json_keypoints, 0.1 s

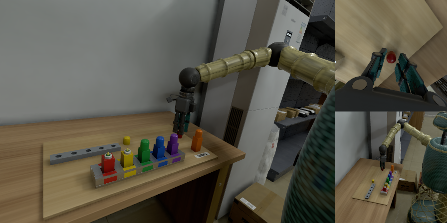R 635 -94 55, 0 0 -100, 32 -95 0, 33. Camera 162 448 355, 69 -65 -30, -65 -75 13
{"arm": {"points": [634.4, -93.7, 175.2, 626.4, -68.4, 55.2, 643.3, -119.1, 55.2]}}

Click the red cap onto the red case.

{"arm": {"points": [634.8, -92.9, 162.8, 626.8, -67.6, 42.8, 643.8, -118.2, 42.8]}}
